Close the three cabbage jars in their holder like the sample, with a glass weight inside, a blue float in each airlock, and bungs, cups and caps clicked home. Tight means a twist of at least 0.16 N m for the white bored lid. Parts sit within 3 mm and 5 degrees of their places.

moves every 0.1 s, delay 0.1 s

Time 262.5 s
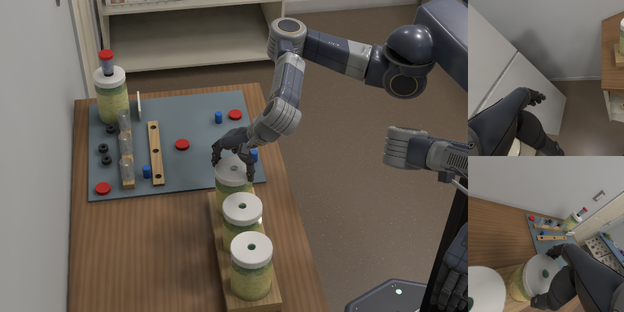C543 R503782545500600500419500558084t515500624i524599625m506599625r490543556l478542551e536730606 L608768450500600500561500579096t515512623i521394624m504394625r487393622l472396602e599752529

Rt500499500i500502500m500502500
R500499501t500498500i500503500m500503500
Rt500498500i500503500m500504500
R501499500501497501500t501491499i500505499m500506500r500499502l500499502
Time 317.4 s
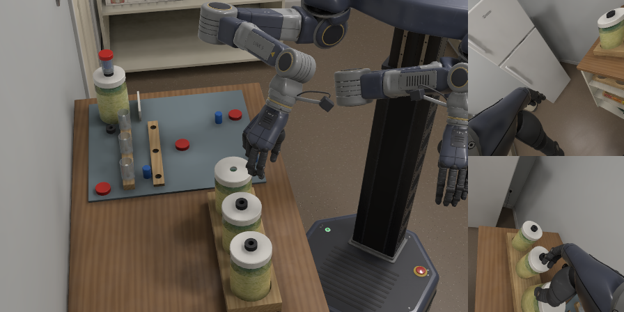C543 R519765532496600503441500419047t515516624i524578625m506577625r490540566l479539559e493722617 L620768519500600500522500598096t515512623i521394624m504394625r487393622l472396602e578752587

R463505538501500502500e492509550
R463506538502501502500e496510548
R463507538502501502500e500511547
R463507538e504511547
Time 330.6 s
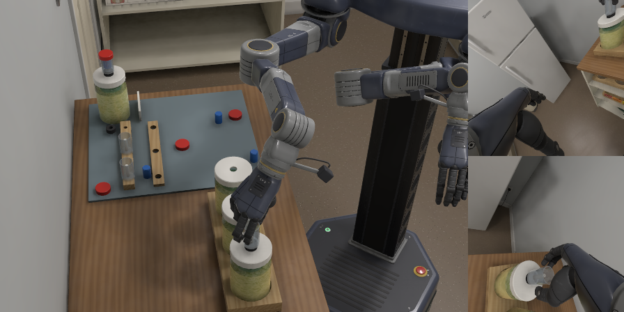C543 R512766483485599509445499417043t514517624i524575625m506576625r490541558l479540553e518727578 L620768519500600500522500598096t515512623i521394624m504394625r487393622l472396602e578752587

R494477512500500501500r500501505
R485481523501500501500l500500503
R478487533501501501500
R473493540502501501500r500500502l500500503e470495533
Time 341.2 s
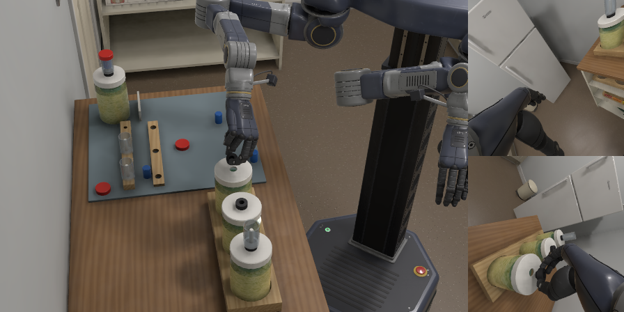C543 R502773546460590483546504411018t516531624i524565626m506563625r490543556l478542551e489733651 L620768519500600500522500598096t515512623i521394624m504394625r487393622l472396602e578752587

R503502500499499500500t502518495e500502499
R501500500e500502498
hold
R502500500
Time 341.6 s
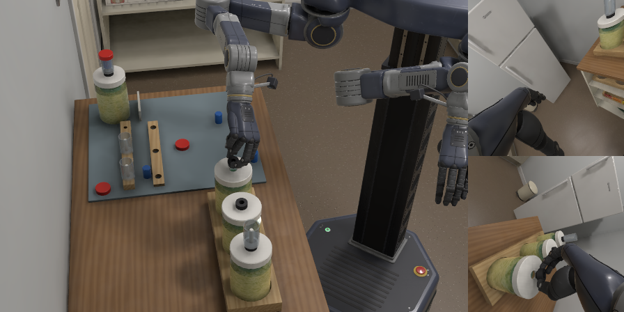C543 R503774545461590482547503412018t516531624i524564626m506563625r490543556l478542551e489734650 L620768519500600500522500598096t515512623i521394624m504394625r487393622l472396602e578752587

hold
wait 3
R501500501
hold
hold
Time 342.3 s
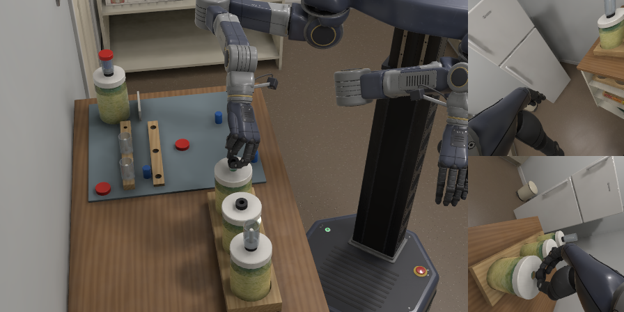C543 R503774545461590482547503412018t516531624i524564626m506563625r490543556l478542551e489734650 L620768519500600500522500598096t515512623i521394624m504394625r487393622l472396602e578752587

R502499500499500501500
R502500502494500503500
R503501504488500506500
R503501505486500507500
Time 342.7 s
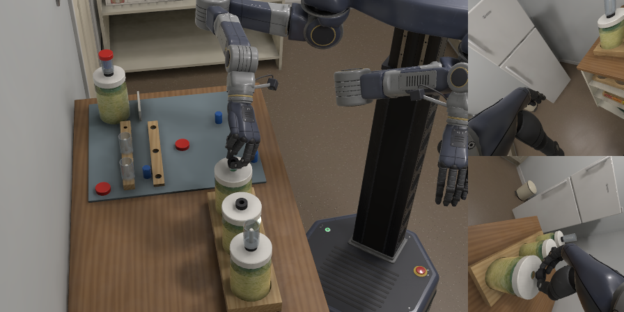C543 R503774545459589479547501412018t515531624i524564626m506563625r490543556l478542551e489735652 L620768519500600500522500598096t515512623i521394624m504394625r487393622l472396602e578752587

R503501504487500506500
R502500502491500504500
R502500501495500502500
hold
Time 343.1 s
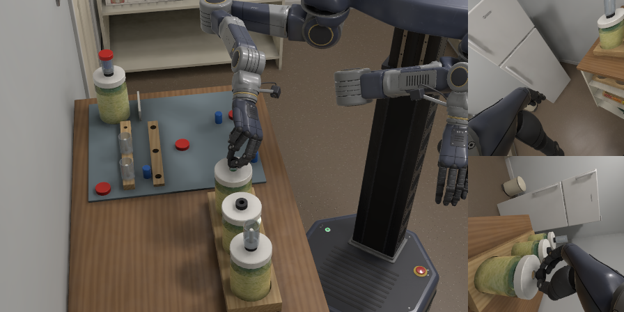C543 R503774546452580463547489413018t515531624i524564626m506563625r490543556l478542551e492743660 L620768520500600500522500598096t515512623i521394624m504394625r487393622l472396602e578752587

hold
hold
R502501501
R502504501
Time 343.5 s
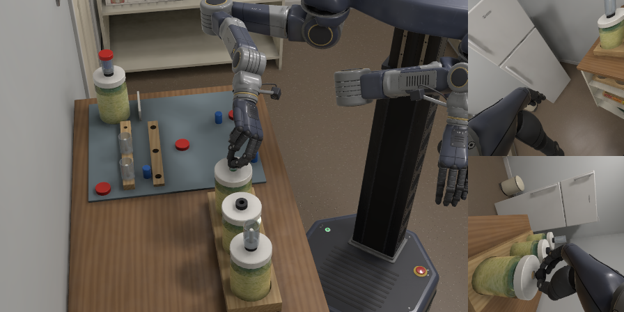C543 R503775546451579462547487413018t515531624i524564626m506563625r490543556l478542551e492744661 L620768519500600500522500598096t515512623i521394624m504394625r487393622l472396602e578752587

R502505500
R501504500
R501503500e500501500
R502503501e500499501
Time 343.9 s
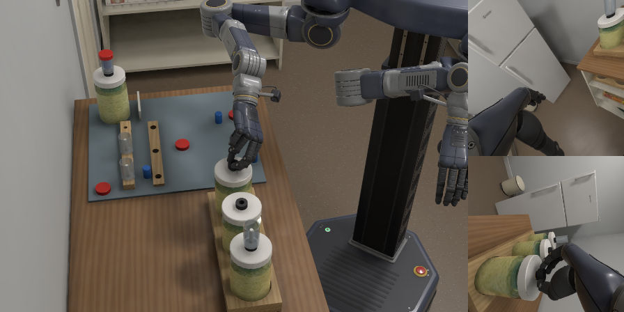C543 R503777546451579462547487413018t515531624i524564626m506563625r490543556l478542551e492746661 L620768519500600500522500598096t515512623i521394624m504394625r487393622l472396602e578752587

R502502501
R502502500
hold
hold
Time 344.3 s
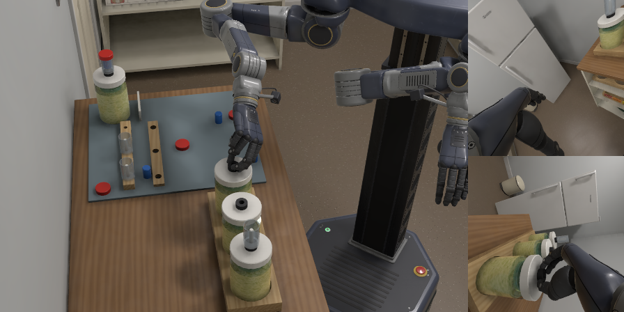C543 R503778546451579462547487413018t515530624i524564626m506563625r490543556l478542551e492746662 L620768519500600500522500598096t515512623i521394624m504394625r487393622l472396602e578752587

Rt502514496i499491498m499495498
Rt501505499i500497499m500498499
Rt500499500i500501500m500501500
Rt500498500i500502500m501503500
Rt501497500i500504500m500504500
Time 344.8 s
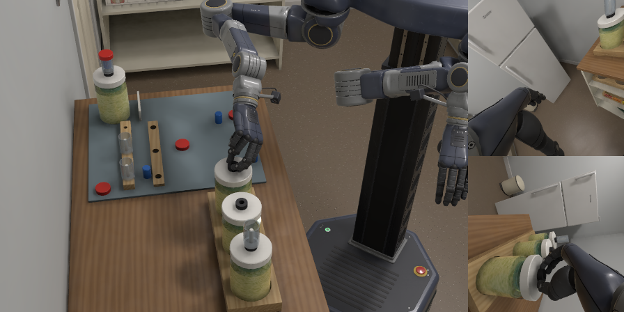C543 R503778546451579462547487413020t515529625i524564626m506563625r490543556l478542551e492746662 L620768519500600500522500598096t515512623i521394624m504394625r487393622l472396602e578752587

Rt501496500i500506500m500505500
Rt501493499i500509500m500506500r500498504l500498504
R501500501t501493500i500508500r500499504l500499503
Rt501493500i500502500r500498507l501498506
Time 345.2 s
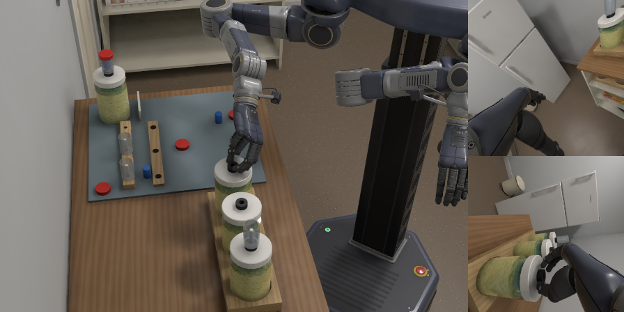C543 R503778546451579462548487413029t514526624i524570625m506569625r490542557l478541551e492746661 L620768519500600500522500598096t515512623i521394624m504394625r487393622l472396602e578752587

Rm500501500l501500503
Rt502495500i500498500r500500503l500500503
Rr500500502l500500502
R501499500501500499500r500500502
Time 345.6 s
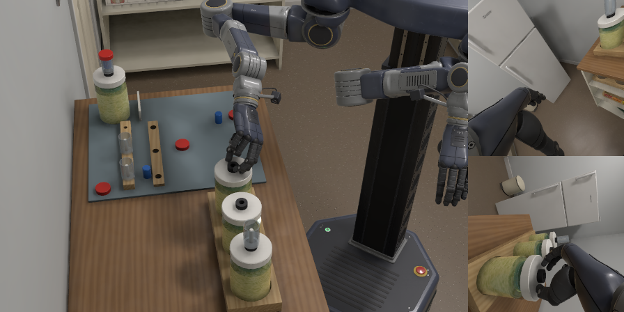C543 R503778546451579462548487413036t514521624i524572625m506571625r490541563l478540557e492746662 L620768519500600500522500598096t515512623i521394624m504394625r487393622l472396602e578752587

R499499499505500493500t502497501
R498498498510500486500t502498501r500500501l500500501
R498497497513500483500
R498497496514500483500t502499501
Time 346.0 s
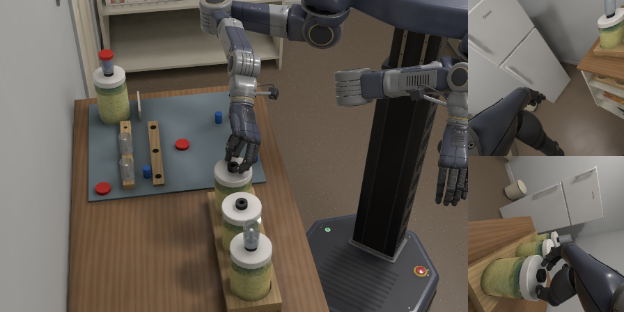C543 R503778546460586469546490412036t514520624i524572625m506571625r490541565l478540558e491742659 L620768519500600500522500598096t515512623i521394624m504394625r487393622l472396602e578752587

R498497497513500483500t502500501l501499501
R499498497513501483500
R499499497513501483500t500502500
R499499497512500484500t499502499e497498476
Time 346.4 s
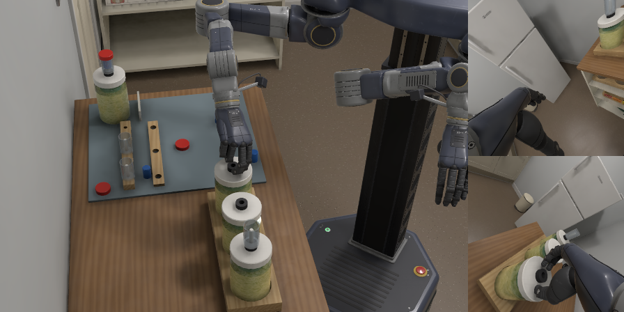C543 R502778545485598488544496410037t516519625i524572625m506571625r490541566l479539560e489739650 L620768519500600500522500598096t515512623i521394624m504394625r487393622l472396602e578752587

R500499498507500490500t499502499
R501500500503500497500
hold
R501499501
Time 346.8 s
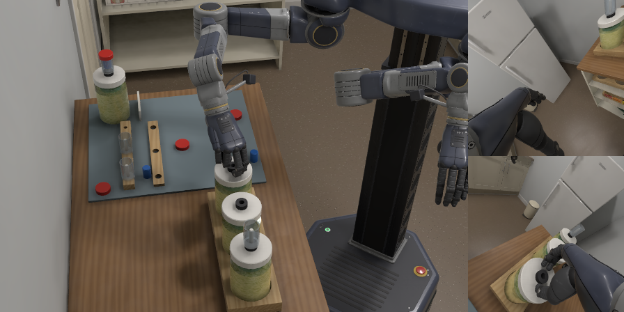C543 R502778545500600500544500410035t515522624i524572625m506571625r490541566l479539560e488739643 L620768519500600500522500598096t515512623i521394624m504394625r487393622l472396602e578752587

hold
hold
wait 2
Rt500504500i500495500m500496500
R502500500
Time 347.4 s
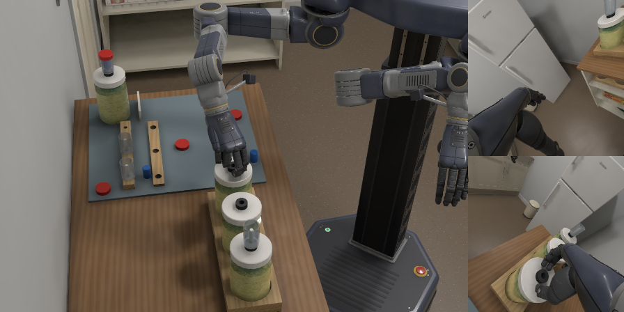C543 R502778545500600500544500410035t515522624i524572625m506571625r490541566l479539560e488739643 L620768519500600500522500598096t515512623i521394624m504394625r487393622l472396602e578752587

Rt500504500i500495500m500496500
Rt500504500i500495500m500496500
Ri500495500m500496500
Rt499504500i500495500m500496500
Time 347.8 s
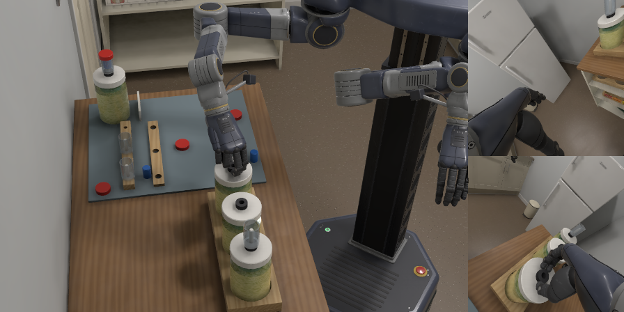C543 R502778545500600500544500410025t516526624i524566625m506566625r490541566l479539560e488739643 L620768519500600500522500598096t515512623i521394624m504394625r487393622l472396602e578752587

Rt499499500i500497500m500498500
Rt500506498i500498499m500498499l500500499
Rt501513496i499495498m500496498r500500497l500500497
Rt502519495i499493497m500494497l501500497
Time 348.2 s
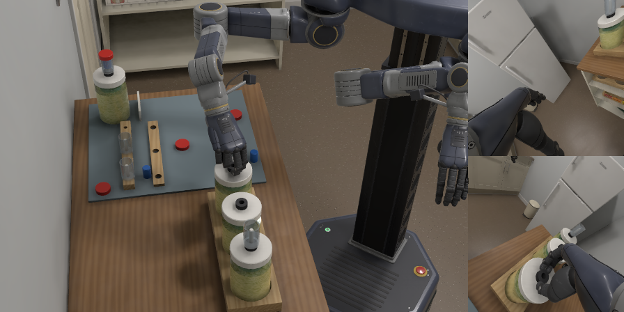C543 R502778545500600500544500410022t515526624i524563626m506564625r490541566l479539559e488739643 L620768519500600500522500598096t515512623i521394624m504394625r487393622l472396602e578752587

Rt502516495m499493497r500500497
Rt502516496i499492498m499492497r500500497l501501497
hold
Rt501515496r500500497l500500498
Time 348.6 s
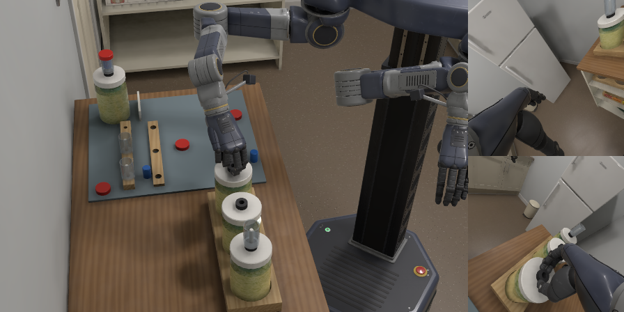C543 R502778545500600500544500410019t516529624i524563625m506564625r490540562l479539556e488739643 L620768519500600500522500598096t515512623i521394624m504394625r487393622l472396602e578752587

Rr500500497l500500498
hold
hold
R501499500499503500500t501513497i498493498m500494498r500501498l500501499
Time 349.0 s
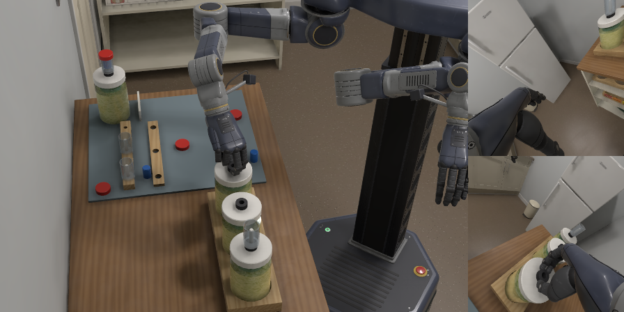C543 R502778545500600500544500410019t516529624i524562625m506564625r490540558l479540553e488739643 L620768519500600500522500598096t515512623i521394624m504394625r487393622l472396602e578752587

R501499500499508500500t500512497i499494498
R501499501500522500500t500511497i499495498m500495498l500501499
R501499501501536501500t500510497r499501499l500501499e502473514
R502500501500540501500m500496499
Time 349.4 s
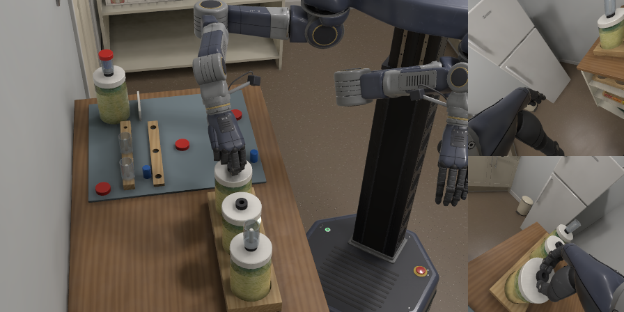C543 R502778545500600500528500404020t516529624i524562625m506564625r490541557l479541552e488737646 L620768519500600500522500598096t515512623i521394624m504394625r487393622l472396602e578752587

R502500500499540500500t500509498i499495499r499502499
R502499500500541499500e501484488
R501499500500542500500i499496499e498501478
R500500500500543500500t503508498m500494498
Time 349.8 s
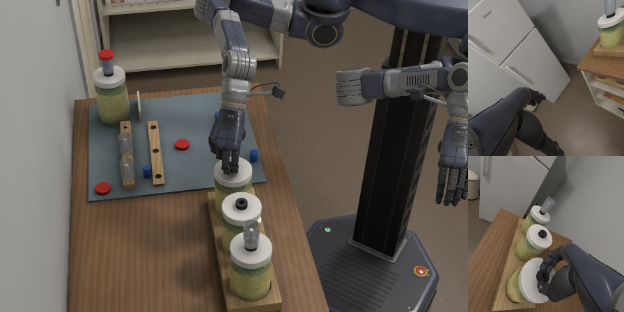C543 R503778545500600500468500405020t514529624i524562625m506565625r490543556l478542551e489725646 L620768519500600500522500598096t515512623i521394624m504394625r487393622l472396602e578752587

R500500501500544500500e500497462
R501499501500544500500t506508498
R501499501500543500500
R501499500500529501500t507509498
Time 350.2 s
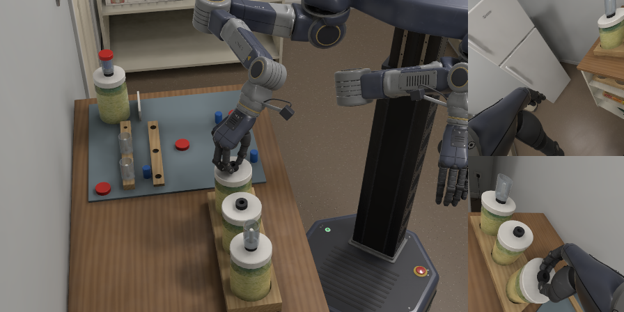C543 R502778545500600500417500444020t512528624i524563625m507565625r490543556l478542551e489725631 L620768519500600500522500598096t515512623i521394624m504394625r487393622l472396602e578752587

R502499500500512501500m499496498
R502498501t503508498i499497499
R502496501t502509498e501495499
Rt502508498m500495498
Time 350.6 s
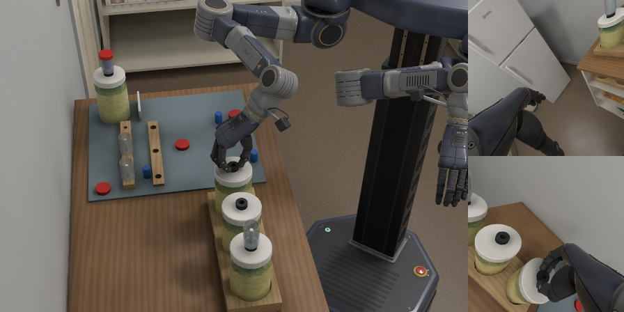C543 R502778545500600500405499468020t516529624i524562625m506565625r490543556l478542551e491724623 L620768519500600500522500598096t515512623i521394624m504394625r487393622l472396602e578752587

hold
hold
R501496501t500505499i500498500m500497499
R501495501t500501500i500499500m500499500
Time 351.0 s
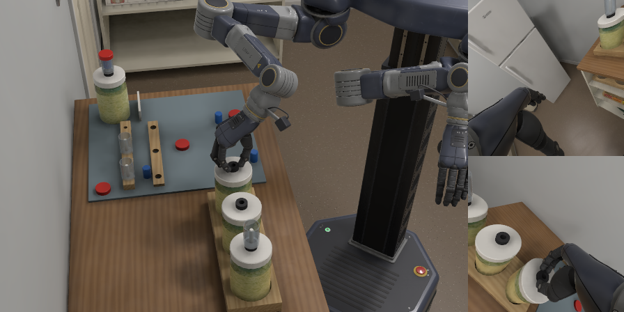C543 R502778545500600500405500468020t517529624i523562625m506565625r490543556l478542551e491723623 L620768519500600500522500598096t515512623i521394624m504394625r487393622l472396602e578752587

Rt500499500i500501500m500501500
R502500501t500497500i500503500m500503500
R502503500t500495500i500505500m500505500
R502503500t500497500
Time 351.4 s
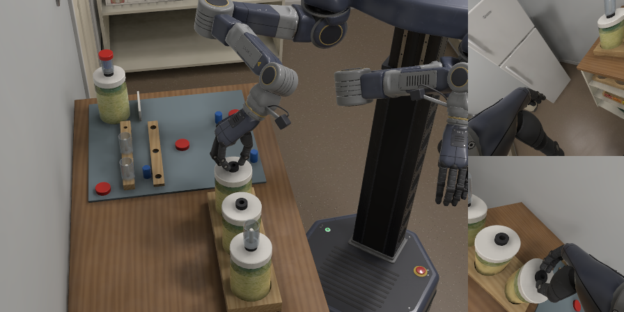C543 R502777545500600500405499468023t517527624i524564625m506566625r490543556l478542551e491723623 L620768519500600500522500598096t515512623i521394624m504394625r487393622l472396602e578752587

Ri500504500r500499501l500500501
R501500501t499499500m500501500r500498504
Ri500502500r500499503l501498505
Rt498499500r500499506l500499503
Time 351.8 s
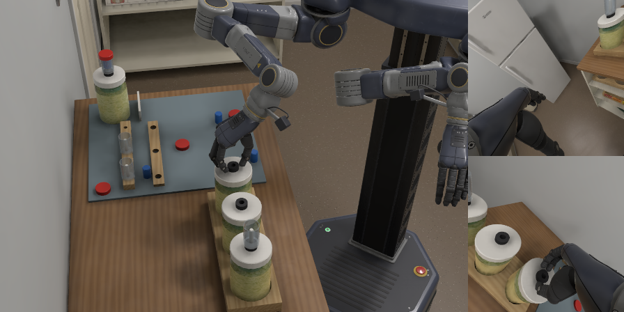C543 R502778545500600500405500468030t517525624i524569625m506569625r490541558l478541552e491723623 L620768519500600500522500598096t515512623i521394624m504394625r487393622l472396602e578752587

Rt499503500i500496500m500496500r500499507l501498507
R502500501t499504500m500495500
R501501501i500495500m500495500
Rt500503500i500495500m500495500
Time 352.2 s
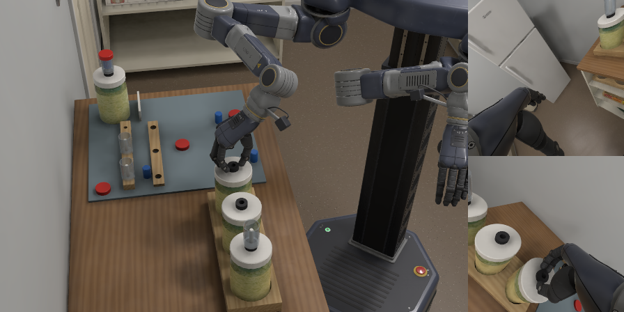C543 R502778545500600500405500468024t515527624i524566625m506566625r490540566l479539559e491723623 L620768519500600500522500598096t515512623i521394624m504394625r487393622l472396602e578752587

Rt500499500i500495500m500501500
Rt500501500i500499500m500499500
R502500501500498500500t500507499i499498499m500496499r500500499l500500498
R502500501500491500500t501511497i499497498m500494498r500500497l501500497
R502499501500484500500t500508498m500496498
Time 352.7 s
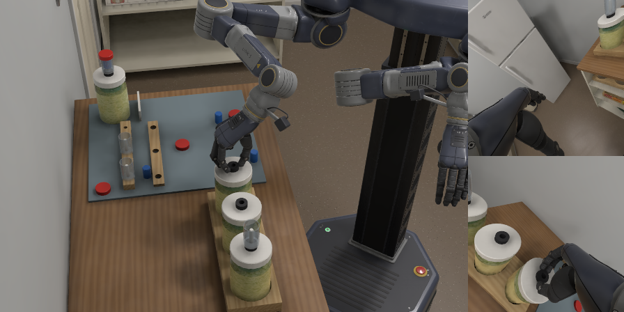C543 R502778545500600500406500467022t515527624i524564626m506565626r490540566l479539559e491724624 L620768519500600500522500598096t515512623i521394624m504394625r487393622l472396602e578752587

R501499501500480500500t500508498i500496499m500496498r500500497l501501497e497502520
R501499501500481500500i500495499r500500497
R501499501500488500500t498509498l500500498
Rt497511497i499494498m500495498r500500497l500500498
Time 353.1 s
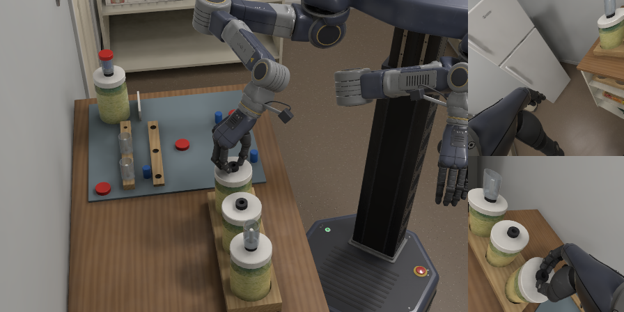C543 R502778545500600500418500443020t517528624i524564625m506564625r490540562l479540556e489725632 L620768519500600500522500598096t515512623i521394624m504394625r487393622l472396602e578752587

Rt497512497i499493498l500500498
Rm500494498r500501497l500501498
Rt498509498i499495499m500496499
Rt499503500i500499500m500499500r500500501l500500501
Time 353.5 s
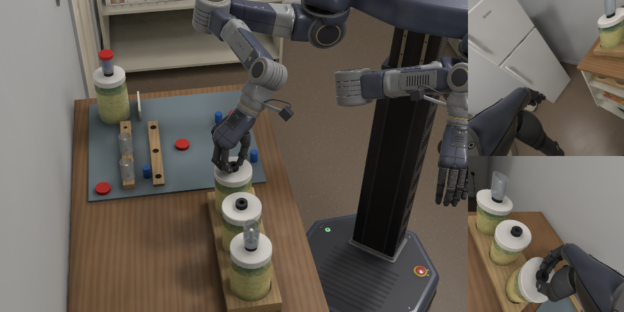C543 R502778545500600500420500440020t517529624i524563625m506563625r490541558l478540553e489725633 L620768519500600500522500598096t515512623i521394624m504394625r487393622l472396602e578752587

Rt500499500i500501500m500501500
Rt500498500i500502500m500502500
Rt500497500i500503500m500503500
R502499500t500496500i500504500m500504500
Rt499489500i500511500m500512500r500500502l500500502
Rt498491500i500510500r500500504
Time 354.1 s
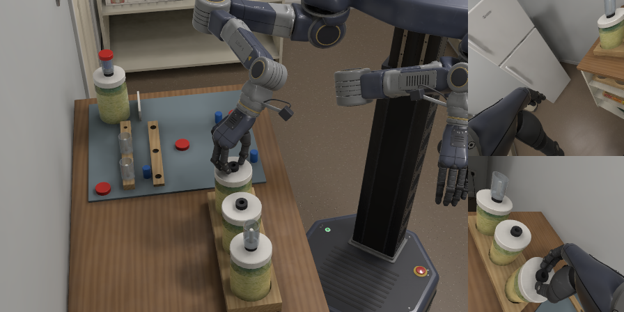C543 R502778545500600500420500440029t518524624i524568625m506568625r490540560l478540554e489725633 L620768519500600500522500598096t515512623i521394624m504394625r487393622l472396602e578752587

Rr500500504
Rr500501503l501500502
Rt499499500i499501500r500500502
Rr500500502l500500502
Ri500501500l500500502
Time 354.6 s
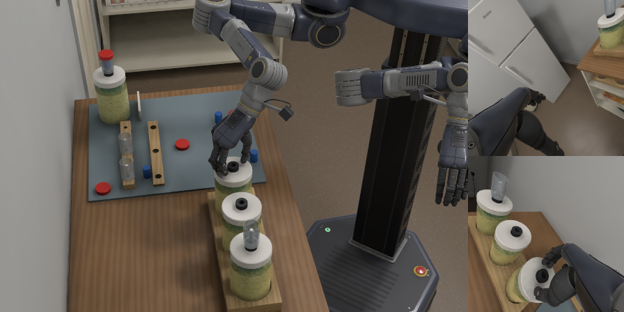C543 R502778545500600500420500440047t515516625i523577625m507578625r490540565l479540558e489725633 L620768519500600500522500598096t515512623i521394624m504394625r487393622l472396602e578752587

hold
R500496501
R496490502500499500500l500499501
R490485505e499503510
R478486511500497500500e498513520
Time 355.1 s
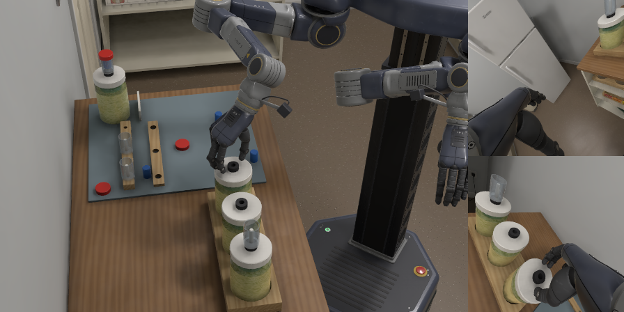C543 R500775546500600500420500439047t515516625i524578625m507578625r490540566l478539560e489725634 L620768519500600500522500598096t515512623i521394624m504394625r487393622l472396602e578752587

R465491516500496500500
R456497519500495500500l501500500
R452502521500494500500e503510533
R452506521500495500500
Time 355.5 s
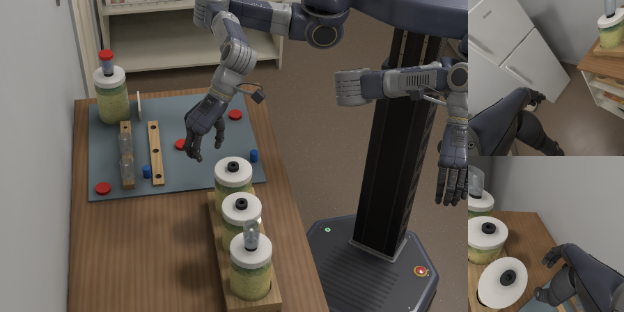C543 R484773553501600500425501434047t515516625i524578625m506578625r490540566l479539560e489730646 L620768519500600500522500598096t515512623i521394624m504394625r487393622l472396602e578752587

R452508521500495501500
R452510521500494501500e504516520
R452513521500494501500e504514517
R454515520499495501500e504515513
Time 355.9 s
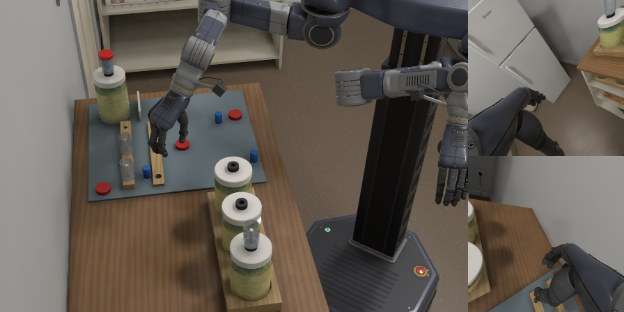C543 R462777562500600501430501428047t515516625i524578625m506578625r490540566l479539560e491736657 L620768519500600500522500598096t515512623i521394624m504394625r487393622l472396602e578752587

R455517520499495500500e502518505
R456520519500495500500e501519500
R458523518500495501500e500516497
R467523515500496501500
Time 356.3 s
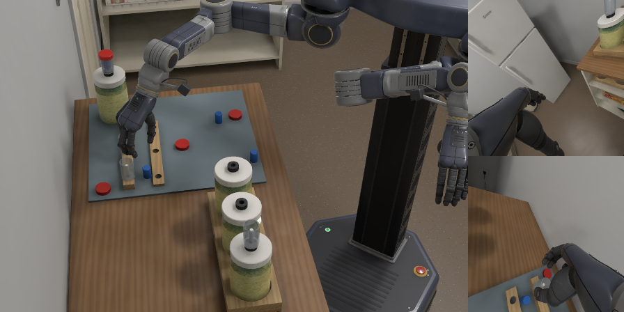C543 R441786570501600500436501423047t515516625i524578625m506578625r490540566l479539560e492743661 L620768519500600500522500598096t515512623i521394624m504394625r487393622l472396602e578752587

R477522511500498501500
R488517506500499501500
R496511503500499501500
R500505501
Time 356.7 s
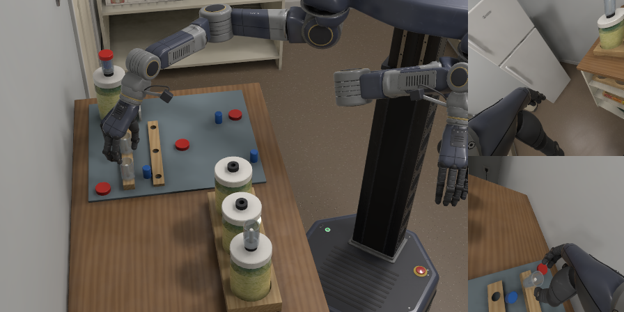C543 R432795574501600500439500421047t515516625i524578625m506578625r490540566l479539560e492749659 L620768519500600500522500598096t515512623i521394624m504394625r487393622l472396602e578752587

R501501500
R501500500
hold
hold
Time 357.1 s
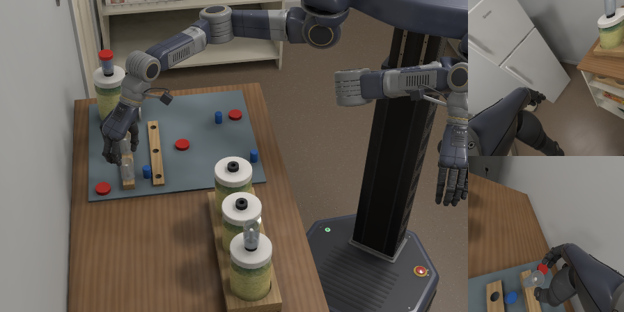C543 R431796574500600500439500421047t515516625i524578625m506578625r490540566l479539560e492750659 L620768519500600500522500598096t515512623i521394624m504394625r487393622l472396602e578752587

hold
R502505501
R501512501
R501516501
R501517500
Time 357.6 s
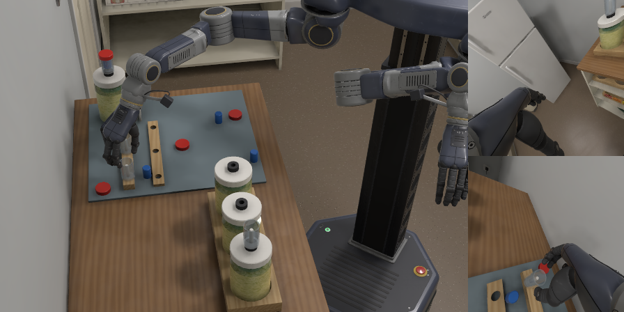C543 R431799575500600500439500421047t515516625i524578625m506578625r490540566l479539560e492752659 L620768519500600500522500598096t515512623i521394624m504394625r487393622l472396602e578752587

R502514500
R502509500e500501499
R502505500e500500499
R501501501
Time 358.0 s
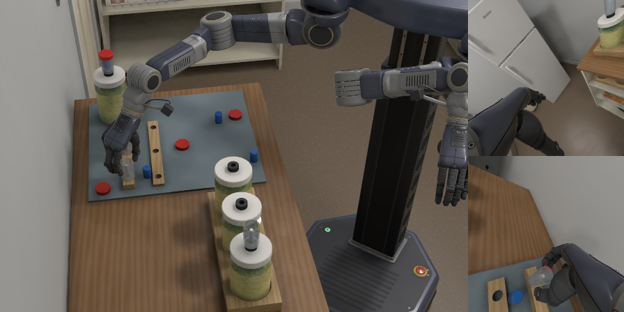C543 R431806574500600500439500421047t515516625i524578625m506578625r490540566l479539560e493755658 L620768519500600500522500598096t515512623i521394624m504394625r487393622l472396602e578752587

hold
hold
hold
R502500500t500505500i500495500m500495500
R502501500
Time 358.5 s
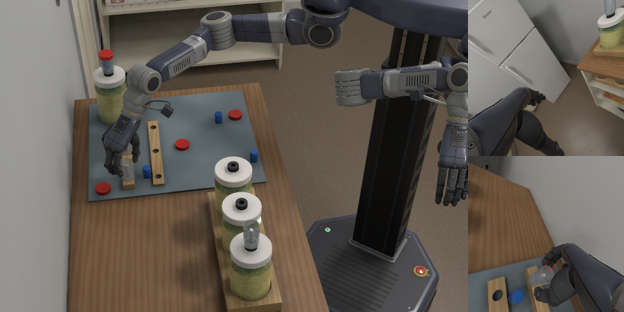C543 R431806575500600500439500421047t515516625i524578625m506578625r490540566l479539560e493755658 L620768519500600500522500598096t515512623i521394624m504394625r487393622l472396602e578752587

Rt500505500i500495500m500495500
Rt500505500i500495500m500495500
Rt500504500i500495500m500495500
Rt500504500i500495500m500495500
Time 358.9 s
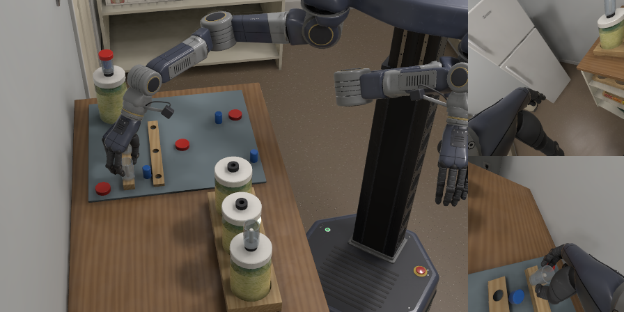C543 R431807574500600500439500421033t515522625i524571625m506570625r490540566l479539560e493755658 L620768519500600500522500598096t515512623i521394624m504394625r487393622l472396602e578752587

Rt500505500i500495500m500495500
Rt499500500i500495500m500500499
Rt500507498i499498499m500497498l500500499
R501498501t501517495i499494498m500493497r500500497l500500498
R501494501t502521495i499493498m499492498l501500497
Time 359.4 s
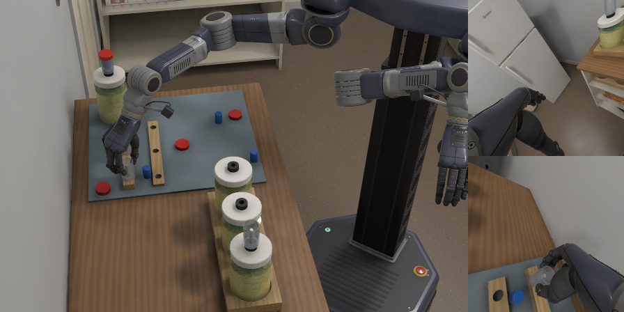C543 R431807574500600500439500421030t515523625i524567626m506568625r490540566l479539560e493755658 L620768519500600500522500598096t515512623i521394624m504394625r487393622l472396602e578752587

R502488500t502518496i499491498m499491498r500500497
R503480499r500500497l501500497
R504475498t501517495i498490497r500500497
R510472493t501518495m500491497r500500497l500500498
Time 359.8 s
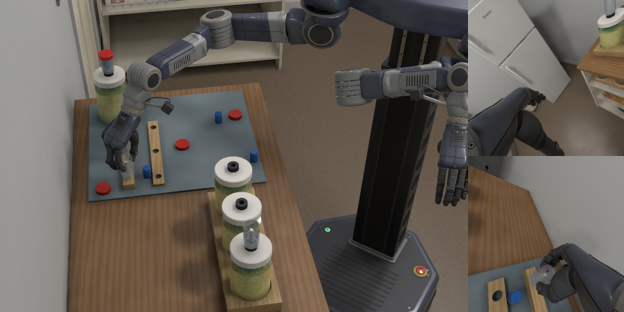C543 R432802574500600500439500421027t516525624i524567626m506568625r490540562l479539556e493753659 L620768519500600500522500598096t515512623i521394624m504394625r487393622l472396602e578752587

R519471487r500500497l500500498e496482498
R527470480e496481496
R532470475t501519495r500501497l500501498e496481493
R535471473t502521494i499489497m500490496
